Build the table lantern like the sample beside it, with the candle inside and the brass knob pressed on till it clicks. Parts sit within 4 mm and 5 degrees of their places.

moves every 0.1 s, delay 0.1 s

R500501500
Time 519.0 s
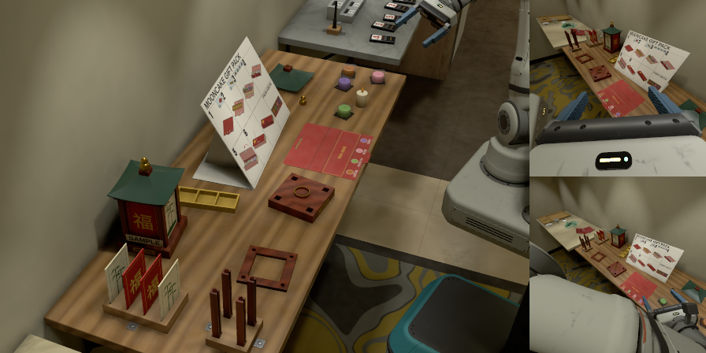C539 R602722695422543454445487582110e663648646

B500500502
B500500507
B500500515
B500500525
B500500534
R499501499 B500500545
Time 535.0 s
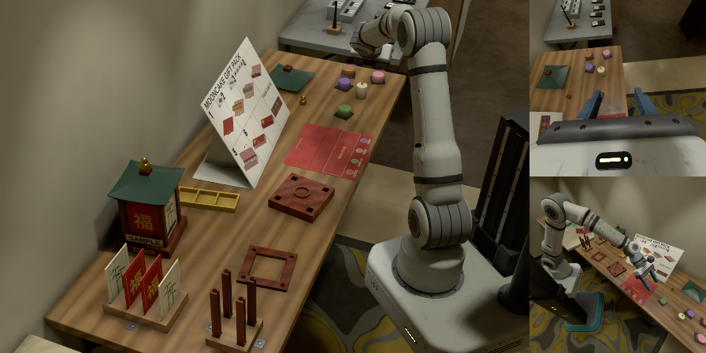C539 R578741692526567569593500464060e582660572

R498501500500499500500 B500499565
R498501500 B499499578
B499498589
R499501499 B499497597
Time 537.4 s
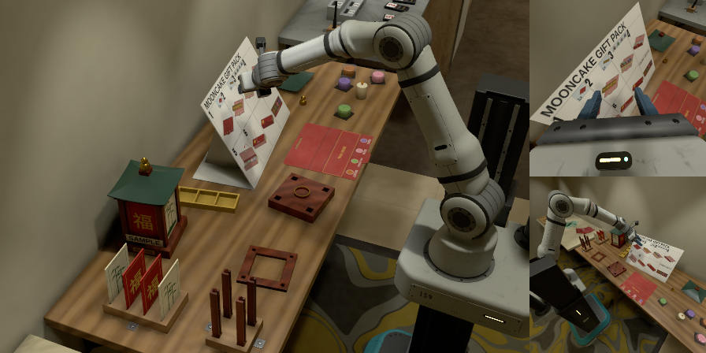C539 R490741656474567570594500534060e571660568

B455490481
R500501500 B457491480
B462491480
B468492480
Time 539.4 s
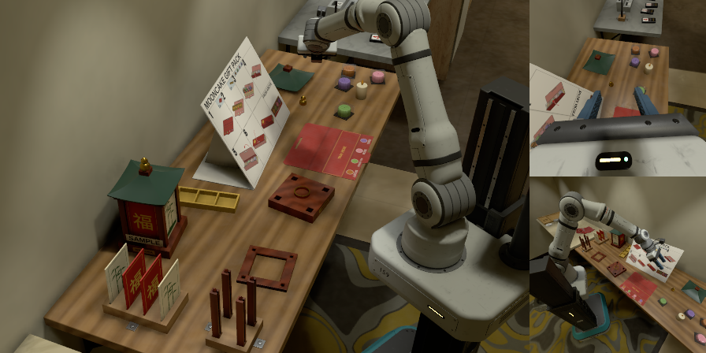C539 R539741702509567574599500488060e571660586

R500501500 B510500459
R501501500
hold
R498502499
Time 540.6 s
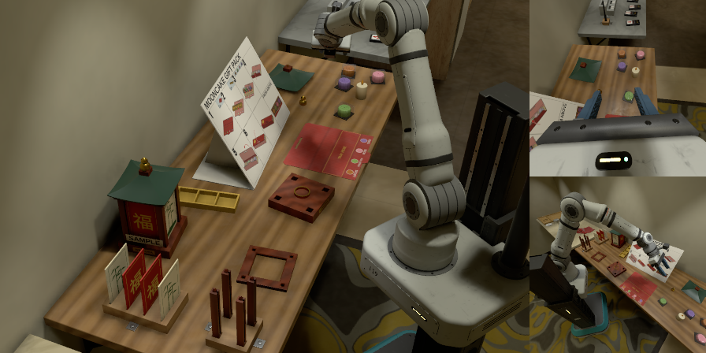C539 R550741708514567573598500480060e573662589

R523531530500504500500
R524535531500505500500
R524537531500505500500
R524537531501504500500
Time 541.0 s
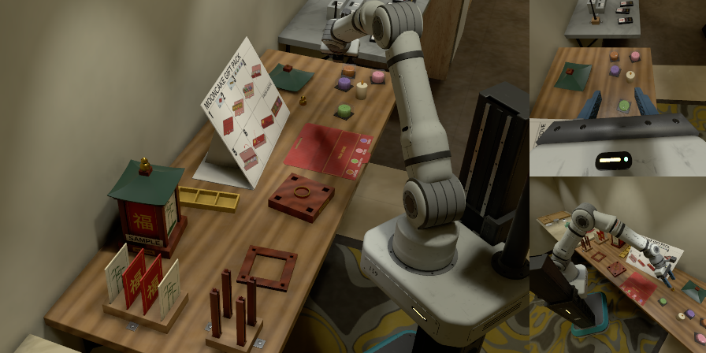C539 R560755722519567571596500474060e573672603

R525537531501504500500
R525536531500504500500
R524537531500504500500
R522538530501504500500
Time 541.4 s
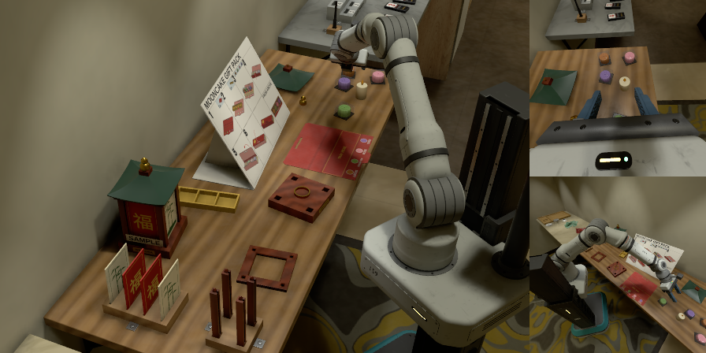C539 R570770736524567570595500468060e575687616

R521538528501504500500
R517537525500504500500
R511530518
R505522510
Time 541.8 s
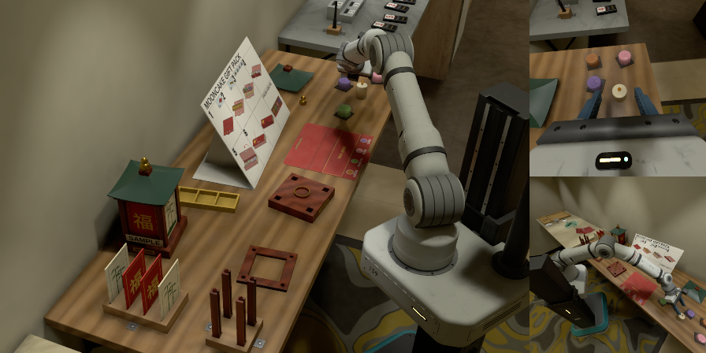C539 R577784746527568569593500463060e577701624

R502511504
hold
hold
hold
hold
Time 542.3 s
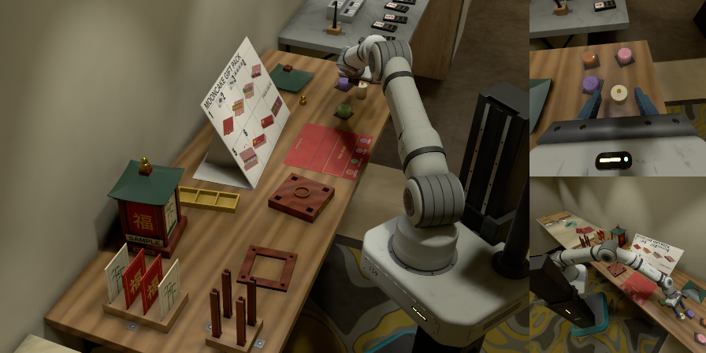C539 R578788748527567569593500463060e577707627

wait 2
R502511503
R504522507501500499500
R505529510
R505528510
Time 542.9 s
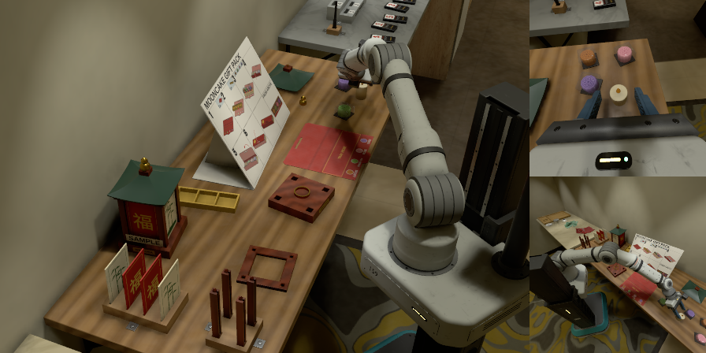C539 R579794750528567569593500463060e578714629

R504524509
R503520508500500500500
R501512504
hold
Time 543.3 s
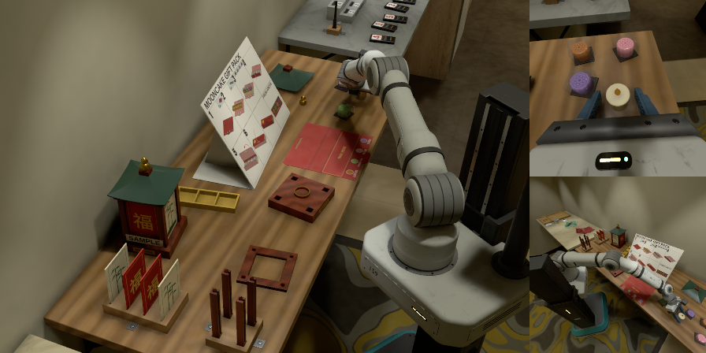C539 R580803753528567569593500463060e578723632

R500500500
hold
R500501500500500500494
hold
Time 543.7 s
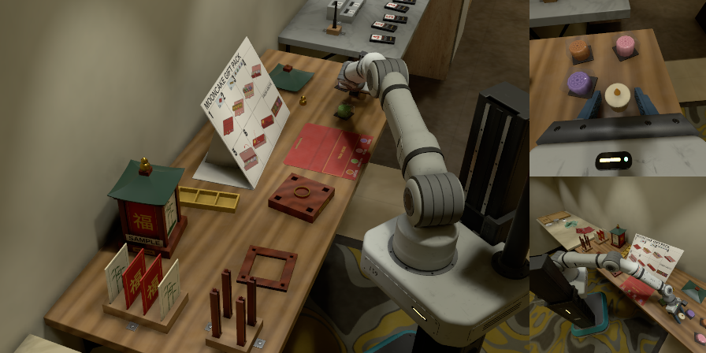C539 R580803754528567569593500463060e578723632

hold
R500501500500500500494
hold
R500501500500500500494
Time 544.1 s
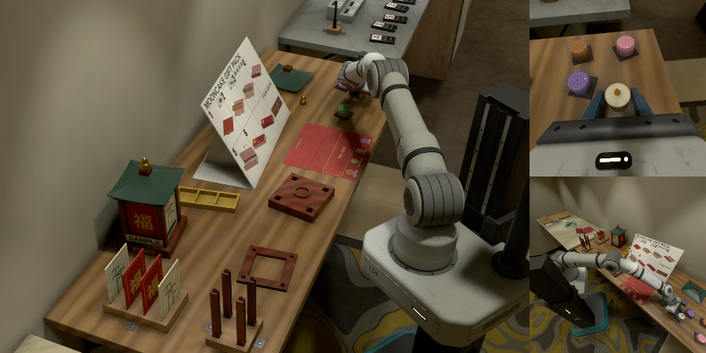C539 R580803754528567569593500463048e578723632

hold
R500501500500500500494
hold
R500501499500500500494
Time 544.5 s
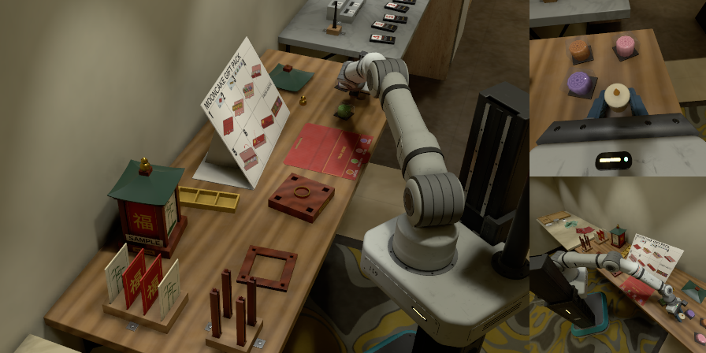C539 R580803754528567569593500463038e578723632

hold
R499501500500500500494
hold
hold
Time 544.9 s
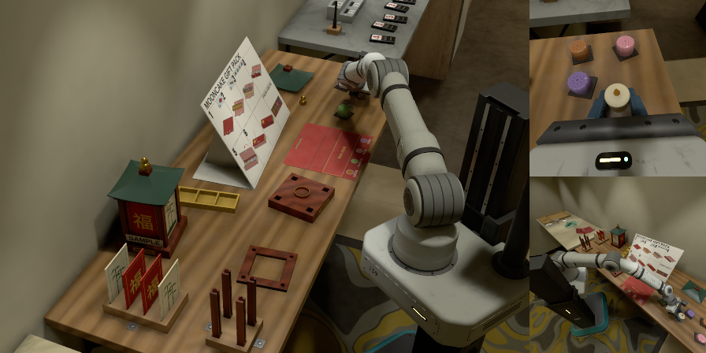C539 R580803754528567569593500463037e578723632

hold
R500489499
R499477496
R494466485
R488464473500499500500
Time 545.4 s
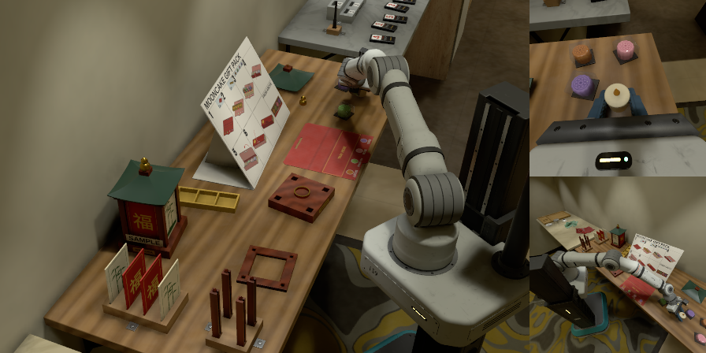C539 R580797752528567569593500463037e578714630

R483469462
R481479453500499500500
R479488449
R478493448499499500500
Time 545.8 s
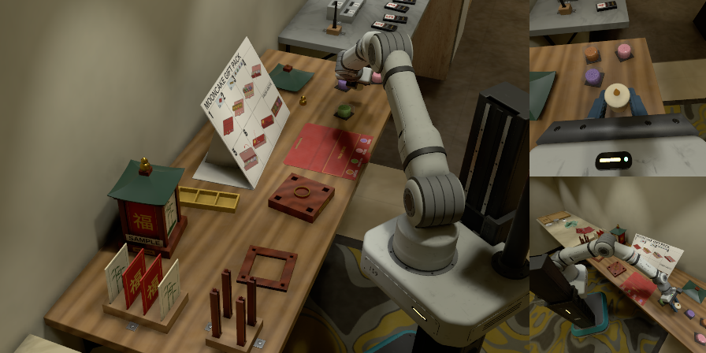C539 R573785735526566570594500465037e574692619

R478497448499498500500
R478500447
R478501447500499500500
R478501447500499500500
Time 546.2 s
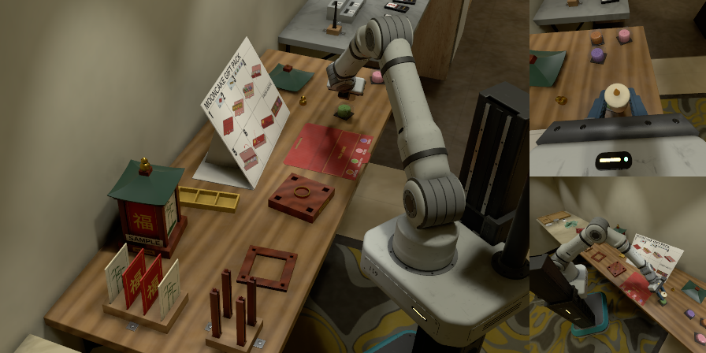C539 R564783712525567570594500467037e570679608

R478502448500499500500
R478502448500499500500
R478502447499499500500
R478502447499499500500
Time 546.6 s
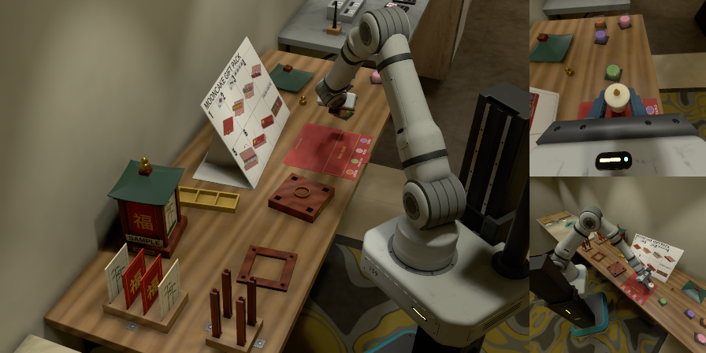C539 R555783690523566571595500469037e564670597

R478502448500498500500
R478502448
R478501448500499500500
R478501448499499500500
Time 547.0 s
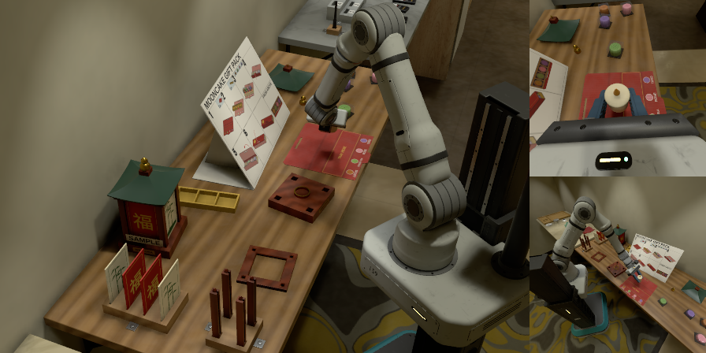C539 R546783667522566572596500471037e558665586

R478502448499499499500
R478502448500499500500
R478502448500499500500
R478501448500499500500
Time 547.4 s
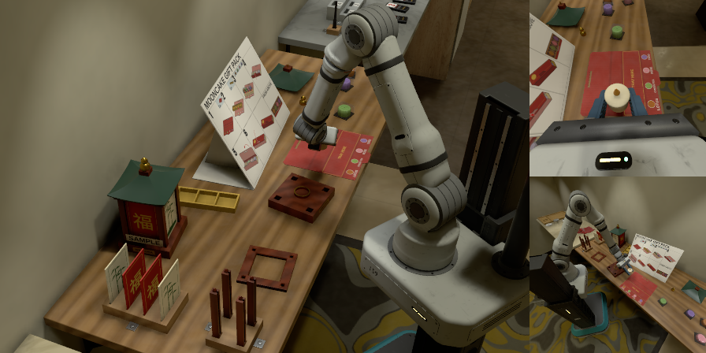C539 R537783645520566572596500473037e552661574

R478503448500498500500
R478505448
R479510451
R481515457499499500500
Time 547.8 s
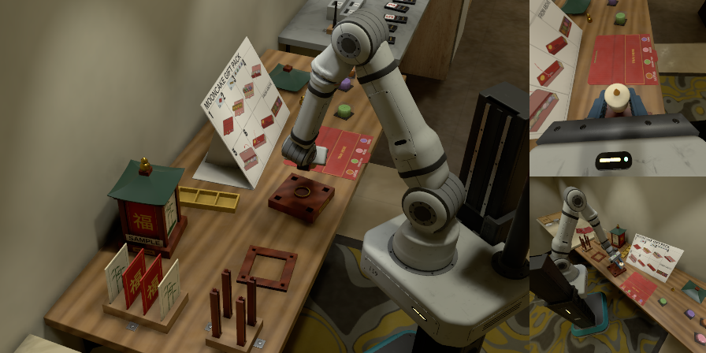C539 R529784625519566573597500475037e547660565

R488519472
R495520487
R498514497
hold
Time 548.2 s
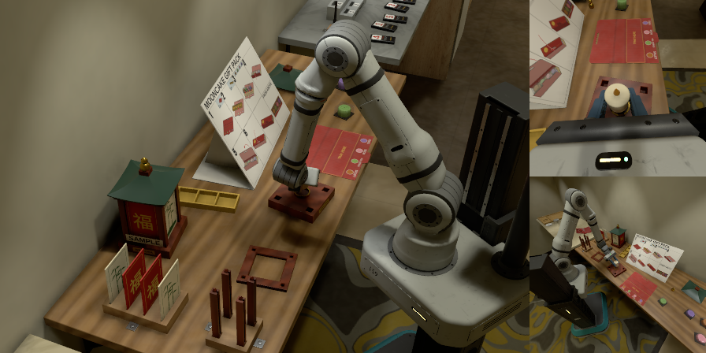C539 R524791612519567572597500475037e537665560

hold
hold
hold
hold
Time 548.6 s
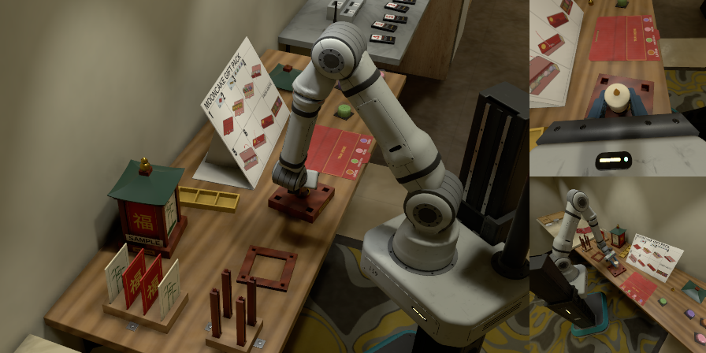C539 R524792612518567572597500475037e537665560

hold
R501503500
R502505501499501500500
R502507501
R501508500
R500509500
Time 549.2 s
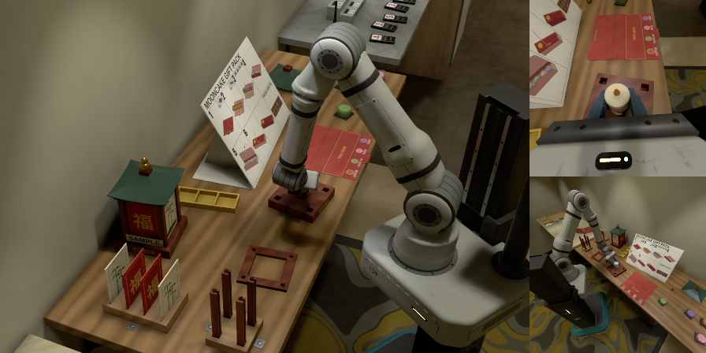C539 R525794612519568571597500474037e535666561

R500509500
R500508500
R500507500
hold
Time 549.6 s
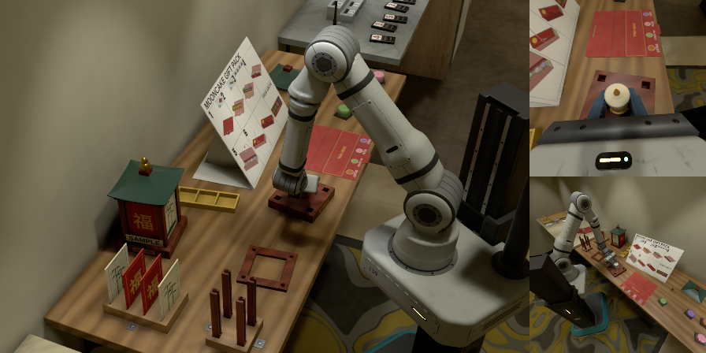C539 R525797612519567571597500474037e533669562

hold
R500502500500500500513
hold
hold
hold
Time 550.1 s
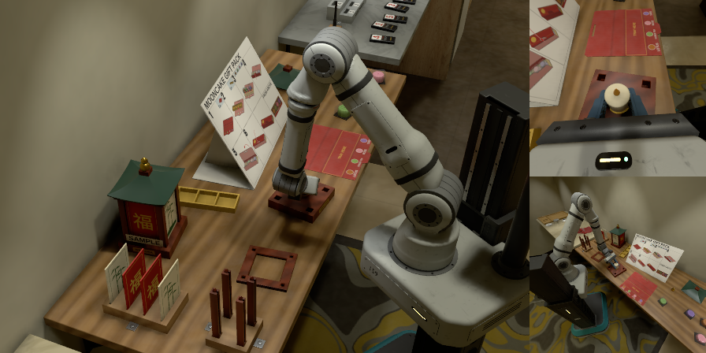C539 R525797612519567572597500474044e533669562

hold
hold
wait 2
R499491495
R497482489498500500500
